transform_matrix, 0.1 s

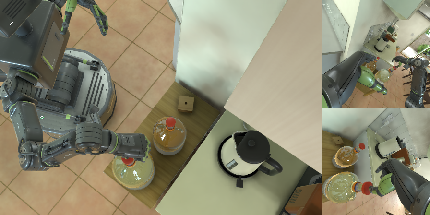R 543 -377 385, 11 -25 -96, 90 44 -1, 31, tips 15 15 124, 15 79 125, 6 43 74, -10 40 66, -21 39 59. L 322 -73 542, 19 -88 -43, -96 -25 10, 96, tips 15 12 123, 21 -106 124, 4 -106 125, -13 -107 122, -28 -104 102. Base. Camera 653 -532 1399, -6 30 -95, 98 20 0
right matrix: -0.425 0.898 0.114 0.543 0.864 0.440 -0.247 -0.377 -0.272 -0.006 -0.962 0.385; gripper: 0.031; thumb: 0.015 0.015 0.124; index: 0.015 0.079 0.125; middle: 0.006 0.043 0.074; ring: -0.010 0.040 0.066; little: -0.021 0.039 0.059
left matrix: 0.193 -0.963 0.187 0.322 -0.399 -0.251 -0.882 -0.073 0.896 0.096 -0.433 0.542; gripper: 0.096; thumb: 0.015 0.012 0.123; index: 0.021 -0.106 0.124; middle: 0.004 -0.106 0.125; ring: -0.013 -0.107 0.122; little: -0.028 -0.104 0.102
base: 0.000 0.000 0.000

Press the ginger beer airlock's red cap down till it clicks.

right matrix: -0.425 0.898 0.115 0.542 0.864 0.440 -0.246 -0.377 -0.272 -0.006 -0.962 0.379; ring: -0.010 0.040 0.065; little: -0.021 0.040 0.059
left matrix: 0.192 -0.963 0.188 0.322 -0.399 -0.252 -0.882 -0.073 0.897 0.094 -0.433 0.542
